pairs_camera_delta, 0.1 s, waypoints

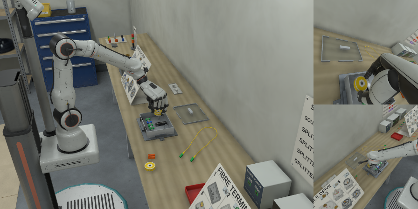R 6 38 1753, 3 88 47, 89 20 -42, 25, tips 21 35 176, 22 98 178, 9 64 89, -14 61 79, -31 59 72. Base. Camera 952, -4 -87 -48

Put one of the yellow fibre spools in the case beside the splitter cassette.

position x=-1 y=+3 z=+1 rotation rx=+0.7 ry=+0.6 rz=+0.3 grip=-15 thumb thumb_x=+1 thumb_y=+9 thumb_z=-2 index index_x=+1 index_y=-9 index_z=-2 middle middle_x=+0 middle_y=-1 middle_z=+1 ring ring_x=+0 ring_y=+0 ring_z=+0 little little_x=+1 little_y=+0 little_z=+1 | base forward=+0 left=+0 turn_left=+0.0
